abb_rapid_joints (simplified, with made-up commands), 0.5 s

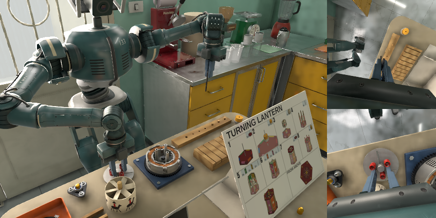R joints 82 40 -91 99 -97 84 -121, 468 -166 851, 0 1 -100, -1 100 1, 28. L joints 126 65 -106 110 -71 101 141, 394 313 1061, 0 0 -100, 99 13 0, 5. Torso joints 350. Base. Camera 1049 -415 1456, -69 52 -51, 60 80 1
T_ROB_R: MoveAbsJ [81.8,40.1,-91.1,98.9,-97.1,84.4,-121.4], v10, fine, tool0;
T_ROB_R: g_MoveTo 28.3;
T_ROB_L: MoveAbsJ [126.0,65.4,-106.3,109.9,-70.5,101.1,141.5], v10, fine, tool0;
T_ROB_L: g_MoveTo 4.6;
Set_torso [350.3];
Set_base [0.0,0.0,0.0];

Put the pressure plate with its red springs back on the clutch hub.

T_ROB_R: MoveAbsJ [80.8,39.9,-91.6,98.5,-98.1,83.3,-121.5], v30, fine, tool0;
T_ROB_R: g_MoveTo 10.3;
T_ROB_L: g_MoveTo 0.0;
Set_base [-0.2,0.1,0.0];
